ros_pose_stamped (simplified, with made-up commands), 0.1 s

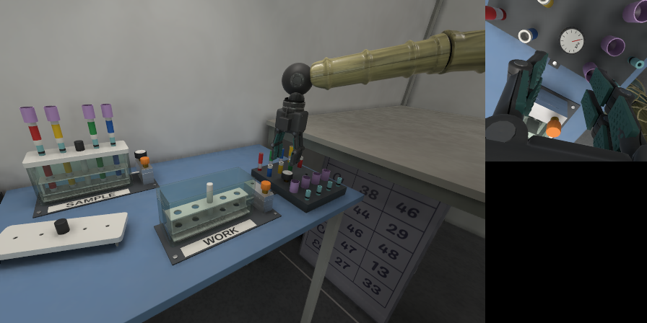R 722 -274 987, 0 0 -100, -96 -28 0, 54. Camera 272 218 1244, 74 -53 -40, -56 -83 6
pose: {position: {x: 0.7218, y: -0.2737, z: 0.9868}, orientation: {x: -0.799, y: 0.602, z: -0.001, w: 0.001}}
gripper: {position: 0.0537}

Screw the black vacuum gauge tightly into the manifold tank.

pose: {position: {x: 0.7268, y: -0.2874, z: 0.9784}, orientation: {x: -0.912, y: 0.411, z: -0.001, w: 0.001}}
